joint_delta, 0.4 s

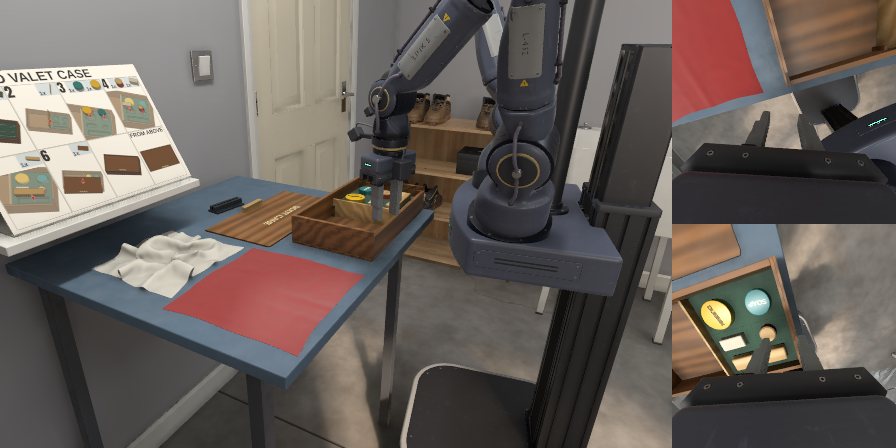R joints -4 23 9 122 -34 45 60, 363 -162 121, 0 0 -100, -36 -93 0, 39. L joints -8 8 -5 134 -29 42 -5, 299 216 132, 0 0 -100, -52 -86 0, 39. Torso joints 538. Base. Camera 143 1035 451, 28 -88 -39, -95 -31 1

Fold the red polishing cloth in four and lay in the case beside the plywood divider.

R499501500499500501502500 L502500499499500499497500 B509558500
